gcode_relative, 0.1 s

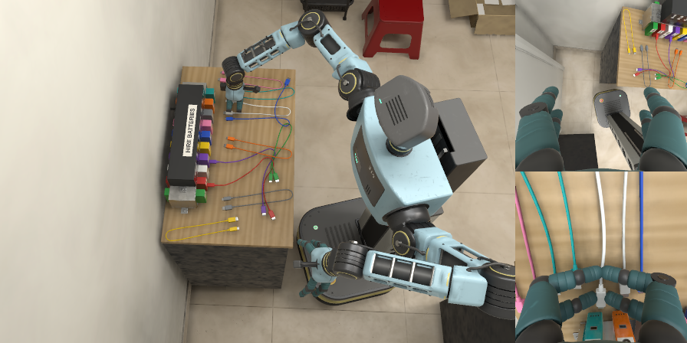R 398 -506 817, 0 0 -100, 34 94 0, 0, tips 19 -5 109, 19 7 109, -19 12 108, -19 -12 108. L 344 227 1154, 29 -21 -93, -21 -97 15, 112, tips 19 66 131, 19 -66 131, -19 -66 131, -19 66 131. Base. Camera 522 477 2435, -8 -39 -92, -97 22 -1

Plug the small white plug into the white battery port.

T1 G91 G1 X0.2 Y0.7 Z4.1
